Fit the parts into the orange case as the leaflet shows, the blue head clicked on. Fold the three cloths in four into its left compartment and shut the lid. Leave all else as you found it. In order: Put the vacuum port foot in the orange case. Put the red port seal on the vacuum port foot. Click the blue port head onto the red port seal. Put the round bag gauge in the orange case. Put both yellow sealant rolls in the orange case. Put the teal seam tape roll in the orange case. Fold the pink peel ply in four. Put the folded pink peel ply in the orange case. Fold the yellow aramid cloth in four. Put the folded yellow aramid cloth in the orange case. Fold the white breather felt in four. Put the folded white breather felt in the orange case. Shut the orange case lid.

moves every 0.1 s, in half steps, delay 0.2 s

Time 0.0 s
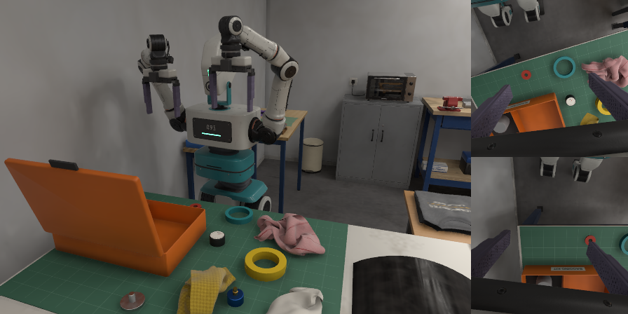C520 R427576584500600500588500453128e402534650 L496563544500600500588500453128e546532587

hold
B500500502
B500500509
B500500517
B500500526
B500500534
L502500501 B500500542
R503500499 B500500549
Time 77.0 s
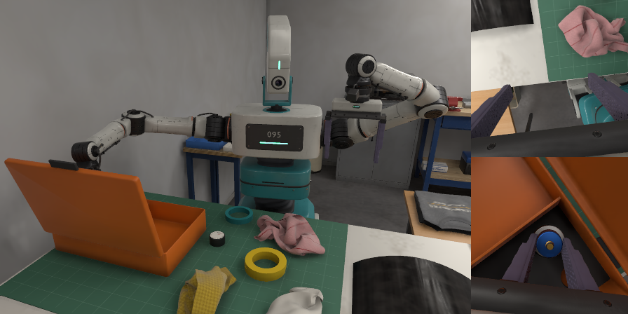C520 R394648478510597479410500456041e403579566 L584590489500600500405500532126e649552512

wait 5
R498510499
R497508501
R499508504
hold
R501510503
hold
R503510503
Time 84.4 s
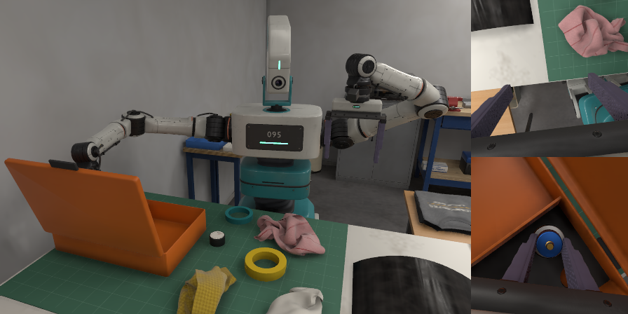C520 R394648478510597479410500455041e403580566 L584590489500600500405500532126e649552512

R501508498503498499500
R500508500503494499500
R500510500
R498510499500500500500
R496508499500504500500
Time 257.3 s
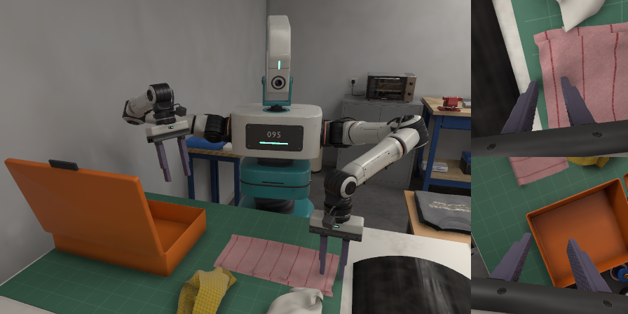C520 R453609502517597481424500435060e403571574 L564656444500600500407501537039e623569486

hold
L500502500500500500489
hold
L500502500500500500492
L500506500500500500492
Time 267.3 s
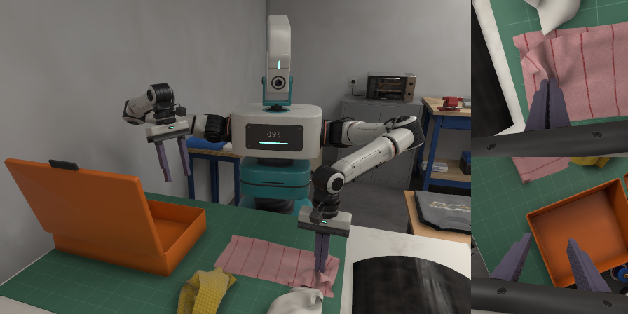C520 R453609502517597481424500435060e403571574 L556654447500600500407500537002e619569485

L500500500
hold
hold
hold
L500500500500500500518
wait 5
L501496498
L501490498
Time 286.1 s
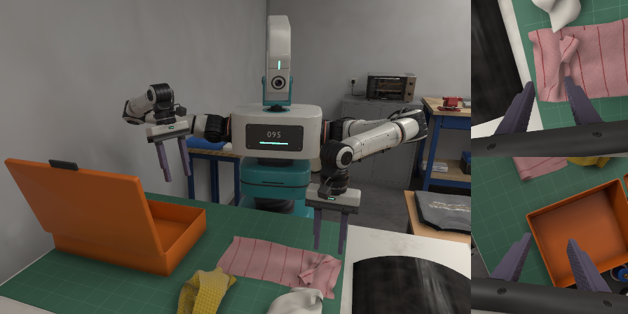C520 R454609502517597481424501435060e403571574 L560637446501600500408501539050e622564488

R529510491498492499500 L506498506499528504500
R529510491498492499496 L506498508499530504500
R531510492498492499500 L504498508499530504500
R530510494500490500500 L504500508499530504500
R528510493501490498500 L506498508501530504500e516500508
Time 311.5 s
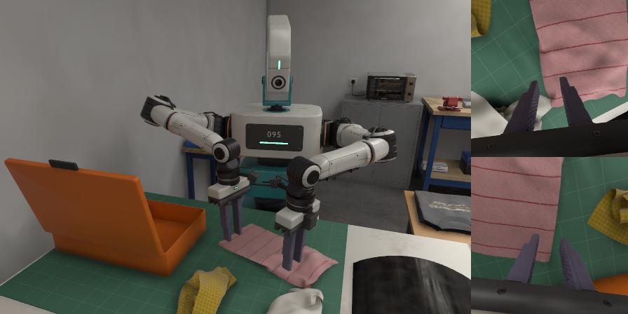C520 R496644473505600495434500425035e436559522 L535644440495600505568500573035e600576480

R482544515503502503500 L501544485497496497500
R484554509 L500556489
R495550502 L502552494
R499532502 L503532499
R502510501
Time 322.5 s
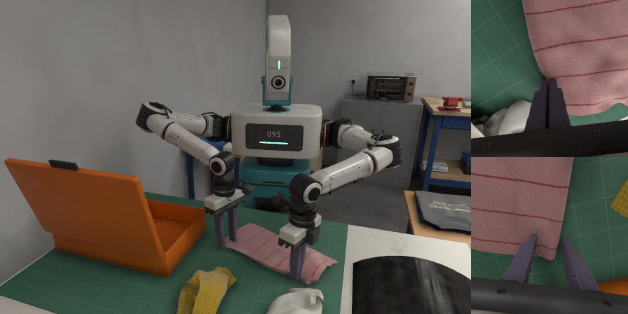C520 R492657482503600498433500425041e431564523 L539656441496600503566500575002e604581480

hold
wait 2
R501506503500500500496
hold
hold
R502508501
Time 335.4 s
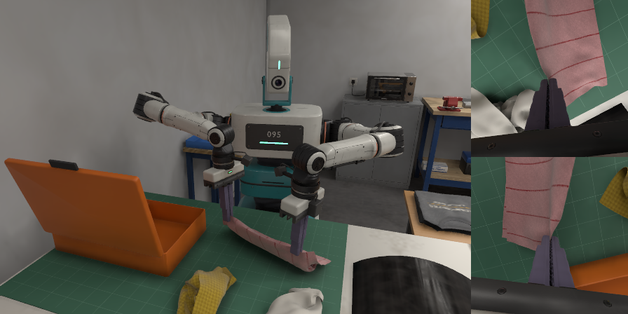C520 R492636486506600495432500427002e428557530 L538636443494600505568500574002e605573481

R482442498498496499500 L486442504502496501500
R478442496 L485442501
R476446496501498498500 L481446500502496501500
R473454493500496500500 L479452499
R474466491500496500500 L481466500499496502500
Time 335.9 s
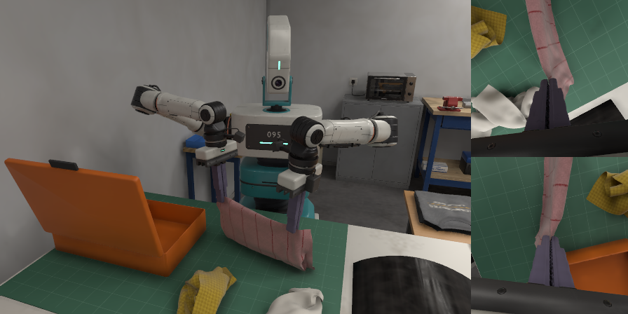C520 R488619486507599493434500425002e425553537 L535619444493599507566500575002e601566483

R478480490500496500500 L484480498
R489492494 L491492497500498500500
R496498499
R500500500
L502500501
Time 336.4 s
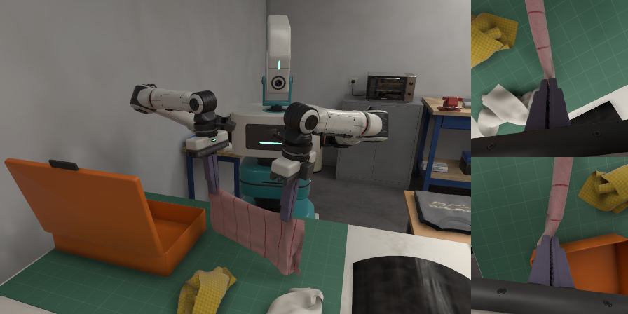C520 R482613484508599493436500423002e423552540 L531613444492599507564500577002e594563484

hold
hold
hold
hold
hold
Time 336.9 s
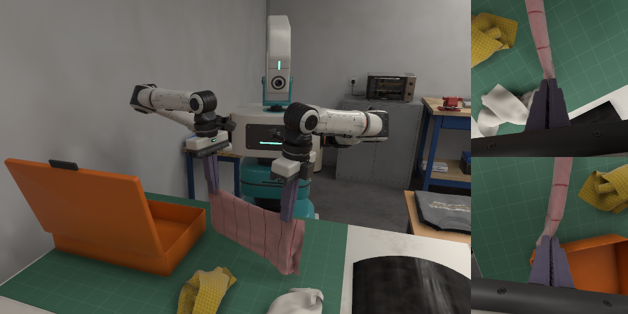C520 R482613484508599493436500423002e423552540 L531613444492599507564500577002e594563484

hold
hold
hold
hold
hold
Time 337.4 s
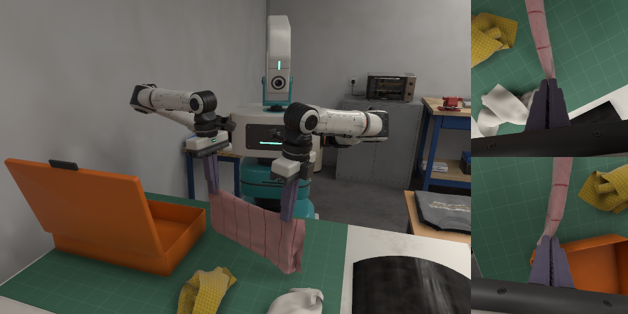C520 R483613484508599493436500423002e423552540 L531613444492599507564500577002e594563484

hold
hold
R504508506 L504508506
R511518512 L511518512
R517524519 L519524519
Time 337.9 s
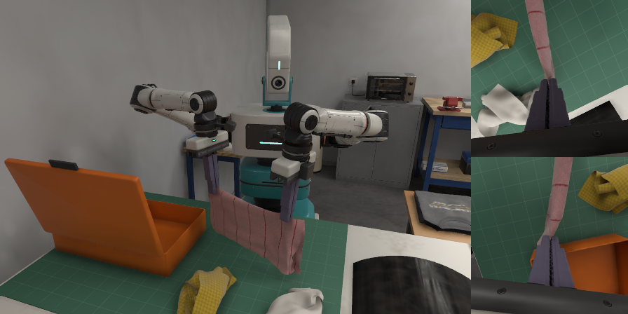C520 R483613484508599493436500423002e423552540 L531613444492599507564500577002e594563484

R520528526e501496503 L523528525500498500500e546502501
R525526530 L525526530
R527522533 L527522533500500500500
R529520533 L526520535
R529518533 L528520535
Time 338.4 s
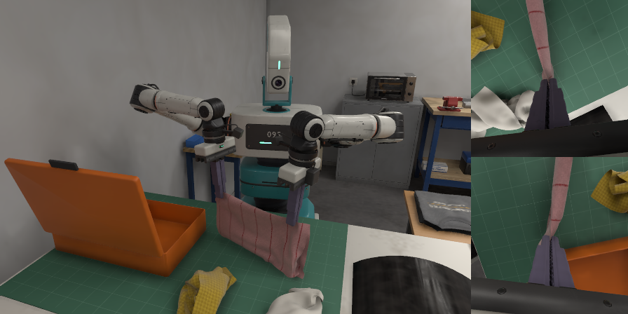C520 R488620490508599493436500423002e423552540 L536620451492599506564501577002e605564484

R527520533 L527520533
R525524532 L525524530
R524528529 L524528528
R522530527 L524532528
R522534527 L522532527
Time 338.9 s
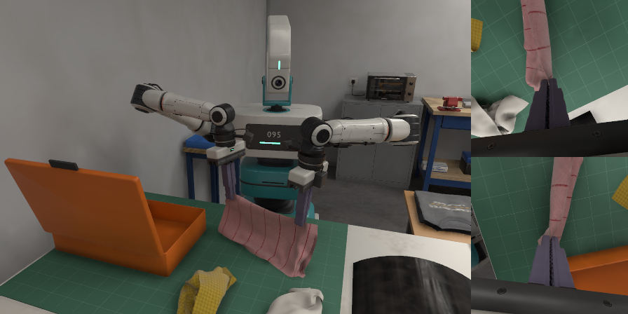C520 R496626499508599493436500423002e424552539 L544626460492599506564501577002e617566485

R522534527 L520532526
R520534526 L520534526
R520534526e515494488 L521536524
R519536524 L521536524
R519536524 L519536524
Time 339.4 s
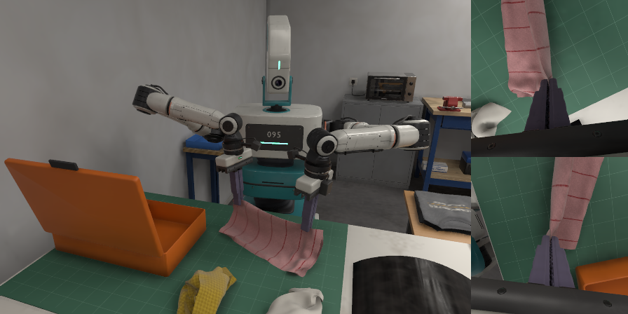C520 R502635507508599493436500423002e426552535 L550635467492599506564500577002e626570487

R519536524 L519536524
R519536524 L520536522
R519536524 L519534524e522508510
R519534524 L519534524
R520534526 L521534524
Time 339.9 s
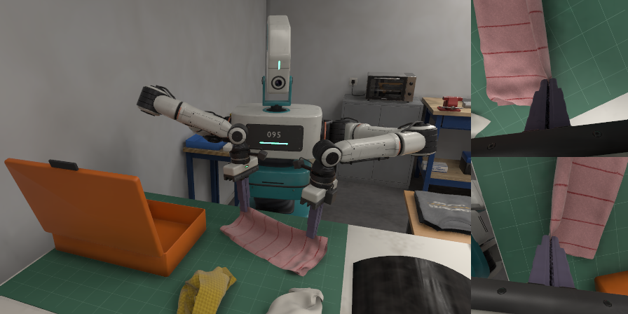C520 R507645513508599493436500423002e432552530 L555645473492599506564500577002e633575489

R521532524 L521534524
R517524519 L516526521
R512516515 L510516514
R504510508 L506508508
hold
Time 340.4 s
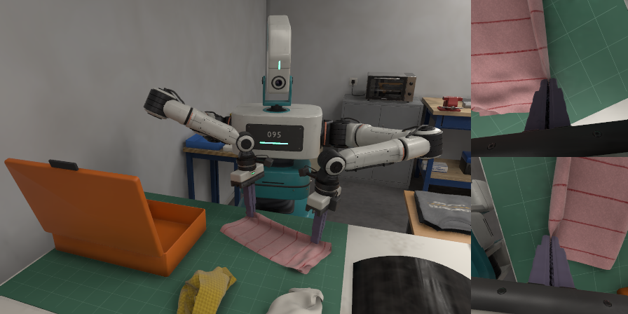C520 R512653519508599493436500423002e439553523 L560653479492599506564501577002e638578492

hold
R500500500
R500500500500500500524 L501502498500500500524
R501498503 L502502501
R503498503 L503502503
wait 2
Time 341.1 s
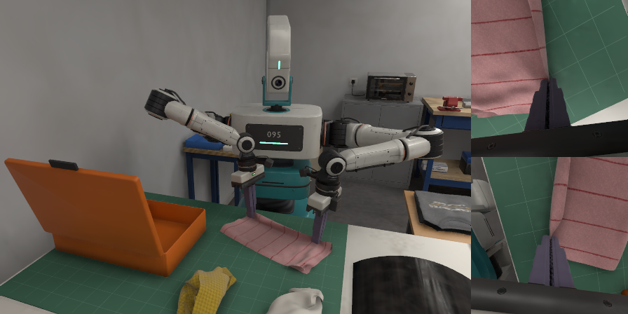C520 R513654520508599493436500423006e440553523 L561654480492599506564500577010e639579492

hold
hold
R503474503500500500503 L502472501502500501503
R506446508500498500508 L503446503503500499508
R506436508e492468529 L504434508500498500500
R502440505500494500510 L503438510500494500509
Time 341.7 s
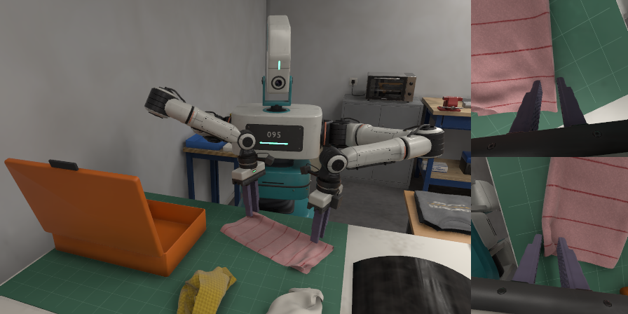C520 R513650521508599493436500423026e440552523 L561650480492599507564500577026e640578493

R499454496500482500500 L501456509502484501500
R495472485501474498500 L497474508502474501500
R490484475501470498500 L494484506501470503500e506486508
R485486465499468497503 L491488507501468503503
R480486459499468497500 L490488509501468503500
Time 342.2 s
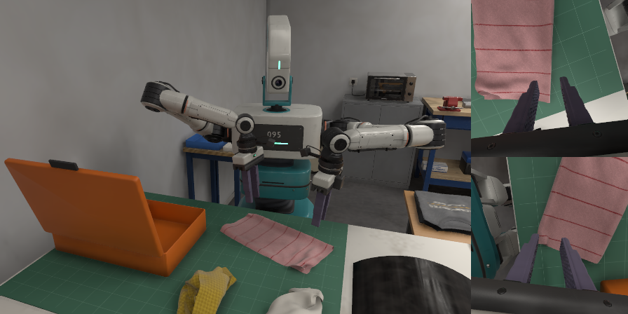C520 R513637519510599494449500414036e435549529 L562638483490599506552500586036e641573495

R478488454501470498500 L488490511501470503500
R475490451499470497500 L486492510501470503500
R474492448499468497504 L483492511501468503504
R474494448499468497500e487520502 L483494511501468503500
R476494449499468497500 L483496511501470503500
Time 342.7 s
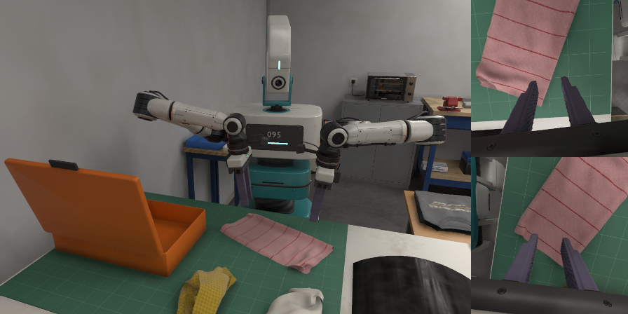C520 R507634507514599497476501403043e427557531 L558635485486599503523500597043e642570496

R478496454499468497500 L483498511501470503500
R480498459499470497503 L483498513501470503503
R485498463499470497500 L483498513499470504500e495484502
R490498467499468497500 L485498512499468504500
R498500470499468497500 L485500512499468504500
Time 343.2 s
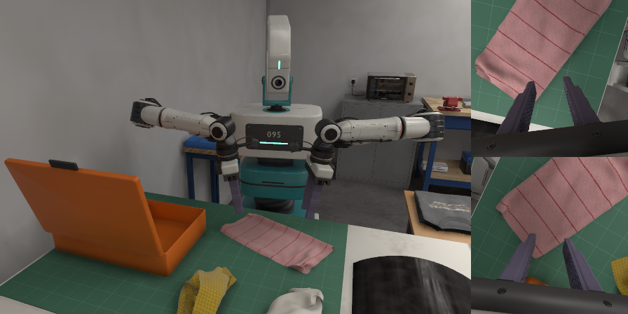C520 R501633495517598502506501400046e424563531 L554634489483599500494499600046e640567496

R502502469501470498503 L483502513499470504503
R508502467501470498500 L482500515499470504500
R515502465501470496500 L482500515499468504500
R519502464501470496500 L482500515499468504500
R521504463501468496503 L482502515499470504503
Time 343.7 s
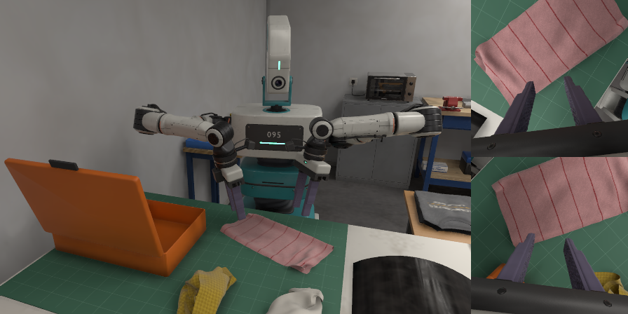C520 R501633486518598508536501407049e427567525 L549634493481598492464501593049e637563496

R526504462501468496500e541504468 L479502516499470504500
R530506462499470496500 L479502518499470504500
R530506462499470497500 L479502518499470504500e465472496
R532508464501470498500 L479504516499470504500
R526506473501476498500 L485504514499476502500
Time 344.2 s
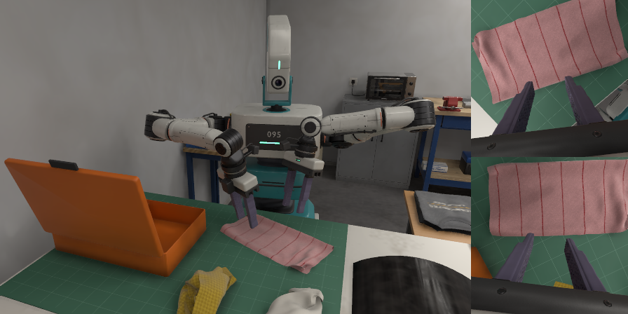C520 R508634475519597516562501422052e438570516 L544634497481597485439500579052e630558494

R521504484499484497503 L490502511499484502503
R510502491 L494502506499492502500
hold
R500500500500500500500
R500500500500500500503
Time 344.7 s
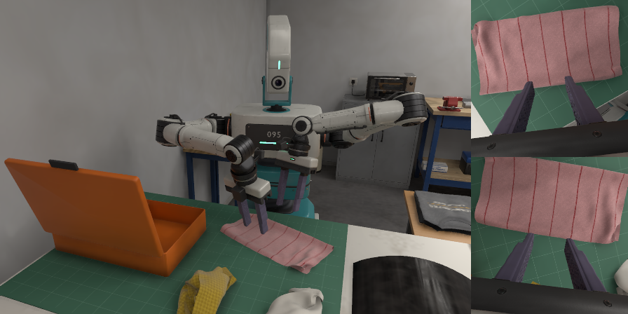C520 R513635470517597519574500433052e448572510 L540635500482597481426500568052e623553493

hold
hold
R499528496 L493538489500498500500
R499556491500498500500 L488576481498496499500
R503566492 L489592483
R505558498 L494586492500498500500e473540474
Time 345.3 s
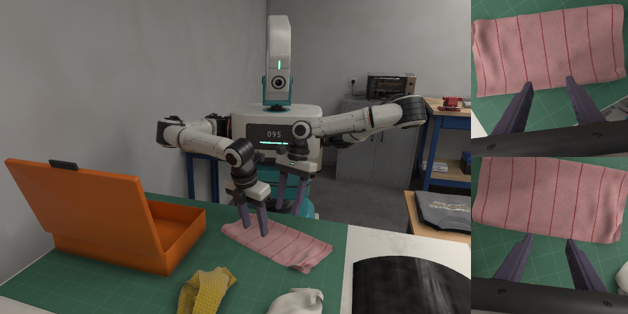C520 R513639470517597519574500433055e448573510 L540641499483597481426500567055e622555492

R503534503 L501552498e486522486
R501510503 L500516500
L499502502500500500497
L500500500500500500509
hold
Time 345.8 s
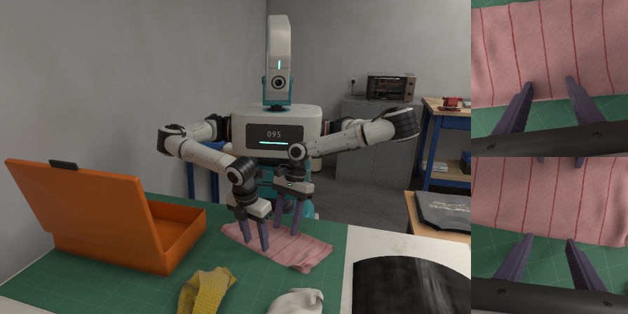C520 R514649469517597519575500433055e449579508 L538655497483597481425500566055e616563486

hold
hold
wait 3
L500502500
L500504500
L500504500
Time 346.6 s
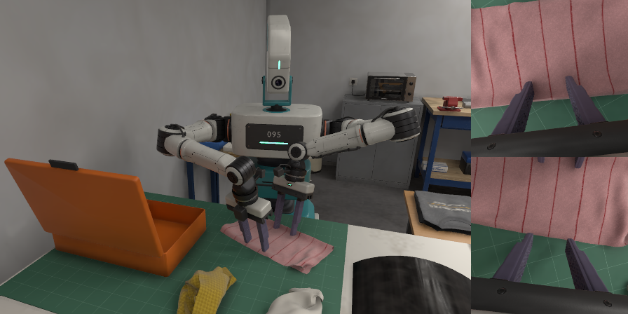C520 R514649469517597519574500433055e449579508 L538655497483597481425500566054e616563486

L502504501
L503504503
L506504506
L507506509500500500500
L509506510
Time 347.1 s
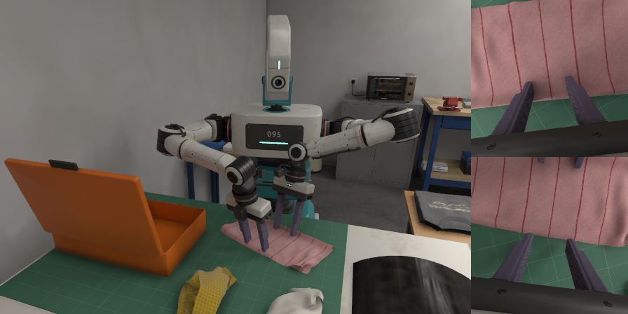C520 R514649469517597519574500433055e449579508 L539656497483597481425500566054e616563486

L509508510
L509508510
L511508512
L509508510
hold
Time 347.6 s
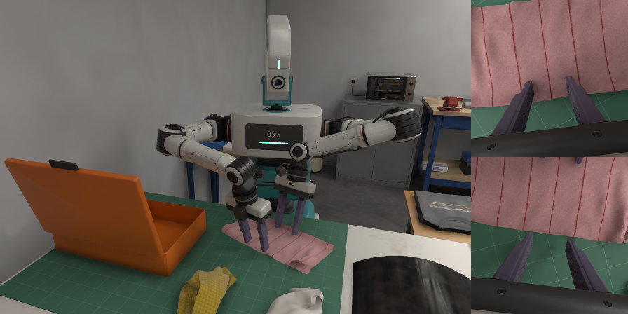C520 R514649469517597519574500433055e449579508 L540656499482596480425500566054e617563486

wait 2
L506506506
hold
L506506506
L507506509
L511506510
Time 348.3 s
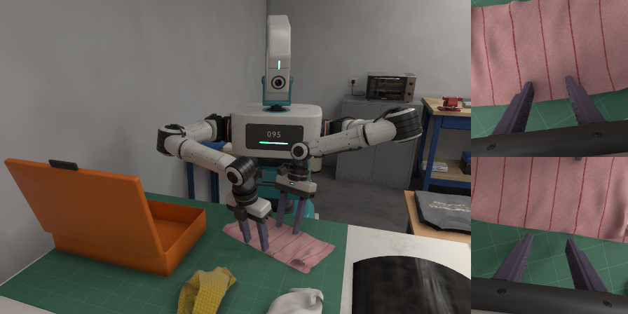C520 R514649469517597519574500433055e449579508 L541656499482596480425500566054e617563486

L511506510
L509506510
L509506510
L511506512
L509508510
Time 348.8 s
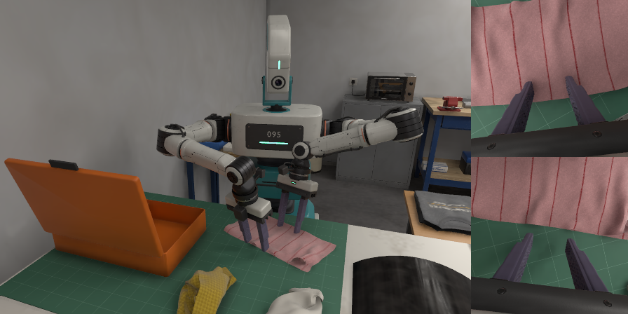C520 R514649469517597519574500433055e449579508 L542656501482596480425500566054e618563487

L508508507
L506508506
hold
hold
hold
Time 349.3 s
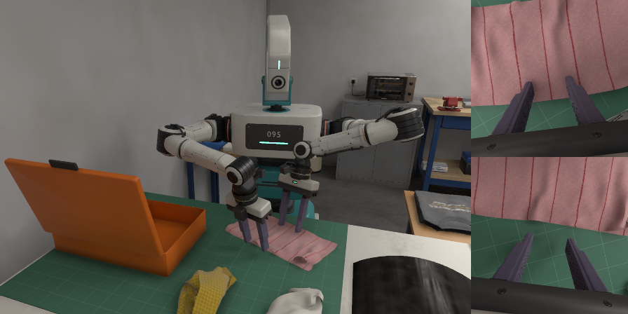C520 R514649469517597519574500433055e449579508 L543656502482596480425500566054e619563487

hold
L505502504504500495500
L504498506506500494503
L504496506509502493500
L507496509510500491500
L509500512510500491500
L507504509509500493500
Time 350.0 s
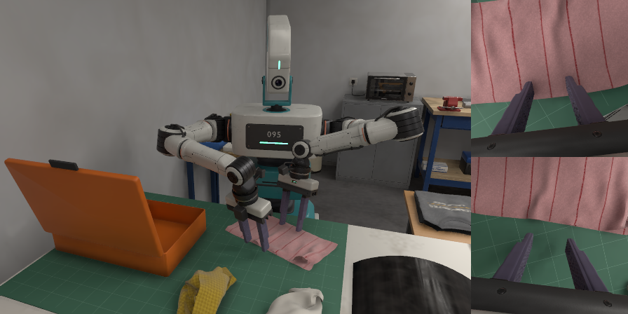C520 R514649469517597519574500433055e449579508 L544655503487598485425500566056e618563487

L504508506506500496500
L503508503
L501506503
L500504500501500498497
hold
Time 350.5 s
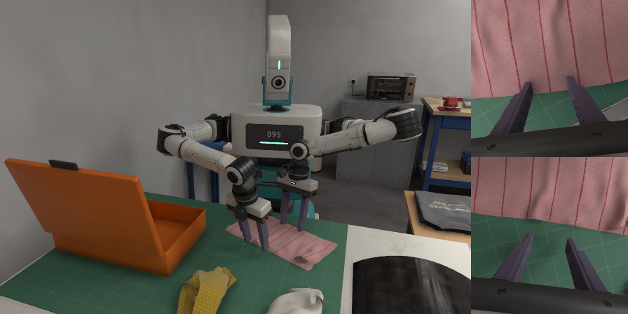C520 R514649469517597519574500433055e449579508 L546656505491599490425500566057e617563486

L500504500500500500500
L502504501500500500496
L502504501
L502504501500500500503
hold
hold
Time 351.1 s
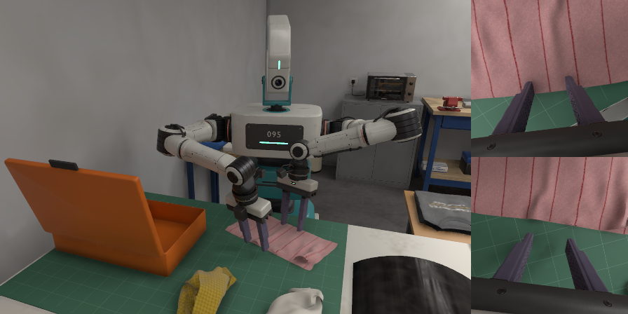C520 R514649469517597519574500433055e449579508 L546656505492599491425500566053e617563486

L500504500500500500497
hold
hold
L500506500
hold
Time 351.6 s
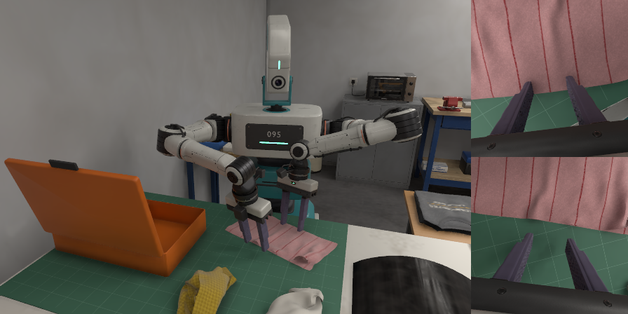C520 R514649469517597519574500433055e449579508 L546656505491599490425500566056e617563486

hold
L502504501500500500495
hold
L500506500500500500495
hold
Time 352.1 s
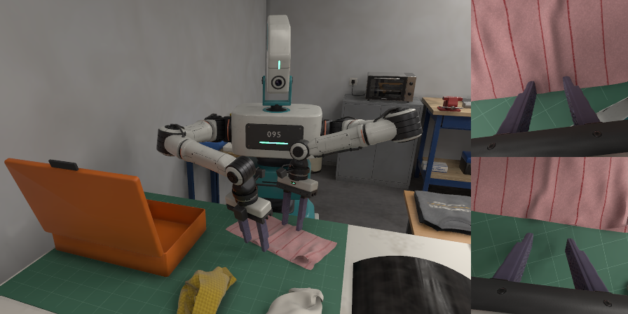C520 R514649469517597519574500433055e449579508 L546656505491599490425500566046e617563486

L500504500500500500494
hold
L502506501500500500494
hold
L502506501501500498495
